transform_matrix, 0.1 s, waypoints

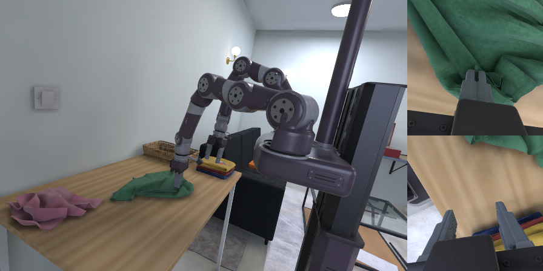R 389 -199 143, 5 17 -98, 97 -26 0, 60. L 472 -2 42, 0 0 -100, 9 -100 0, 4. Base. Camera 70 758 463, 37 -91 -19, -91 -40 14
right matrix: 0.253 0.966 0.050 0.389 0.951 -0.257 0.169 -0.199 0.176 0.004 -0.984 0.143; gripper: 0.060
left matrix: 0.996 0.086 -0.002 0.472 0.086 -0.996 0.002 -0.002 -0.001 -0.002 -1.000 0.042; gripper: 0.004
base: 0.000 0.000 0.000

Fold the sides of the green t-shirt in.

right matrix: 0.246 0.968 0.045 0.389 0.954 -0.250 0.167 -0.200 0.173 0.002 -0.985 0.142
left matrix: 0.997 0.077 0.003 0.460 0.077 -0.997 0.001 0.007 0.003 -0.001 -1.000 0.094
